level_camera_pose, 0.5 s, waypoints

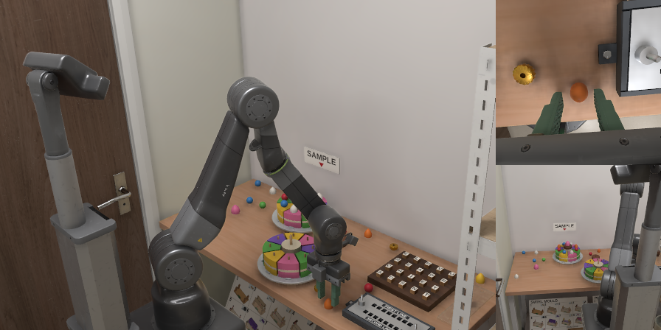R 151 968 1247, 0 100 0, 66 0 -75, 38. Base. Camera 999, -3 41 91, 100 7 0
R538742562500600500566500425038 B500500500

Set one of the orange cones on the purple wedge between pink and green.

R538746562500600500566500425038
